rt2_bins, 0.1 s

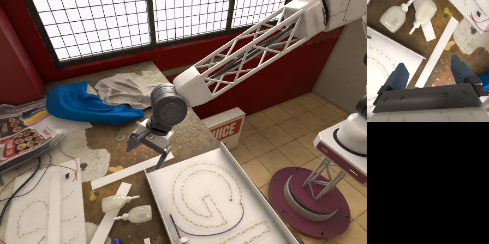R 1106 -170 113, 46 2 -89, 60 -75 30, 94. Camera 1179 237 622, -33 -65 -68, -89 45 0

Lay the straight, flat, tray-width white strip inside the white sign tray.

0 132 124 125 135 127 115 0
